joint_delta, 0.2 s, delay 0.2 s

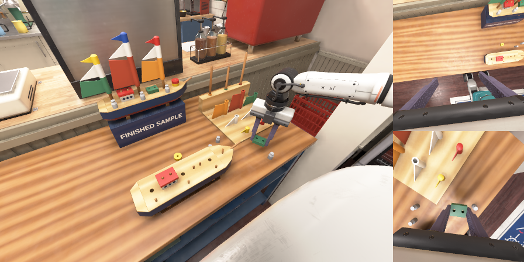R joints 98 86 -112 99 -92 76 -102, 381 -502 67, 1 0 -100, -90 -44 -1, 47. L joints 151 31 -123 64 134 -115 29, 433 270 517, 0 0 -100, 0 -100 0, 128. Torso joints 366. Base. Head -32 44. Camera 139 -44 548, 61 -38 -69, -53 -85 0

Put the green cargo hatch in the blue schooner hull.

R518523545655490575471490 E501500
